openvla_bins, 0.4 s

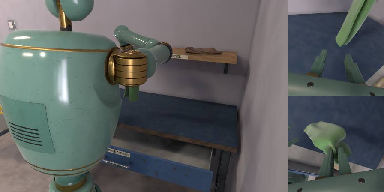R -51 -149 1233, 29 82 49, 90 -41 15, 10. L -169 7 1310, 81 22 55, 47 33 -82, 39. Base. Camera 1390, 2 -93 -36

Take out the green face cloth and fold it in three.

128 128 129 127 143 134 20 131 128 127 128 123 125 90 128 128 128
